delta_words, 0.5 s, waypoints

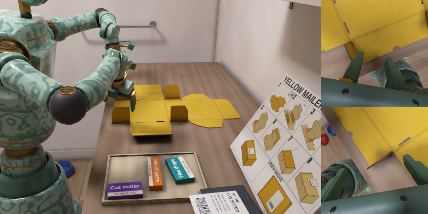R -153 448 1061, -3 89 46, 93 20 -31, 104. L -176 424 1270, 18 97 -17, -49 -7 -87, 41. Base. Camera 542, 0 40 92, 100 -1 0

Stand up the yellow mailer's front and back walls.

R left 1 down 35 away 5 tipaway 8 ccw 21 tipright 10 close 2 L left 6 down 5 near 30 tipaway 1 cw 19 tipright 11 B500500500
